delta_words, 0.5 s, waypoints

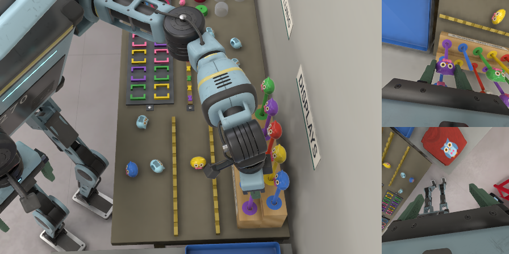R -301 809 340, 0 100 0, -56 0 -83, 110. L 153 996 459, 21 98 0, -3 0 100, 43. Camera 1206, 0 85 53, 100 0 0

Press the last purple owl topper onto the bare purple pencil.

R right 0 L right 3 down 14 tipaway 0 close 10
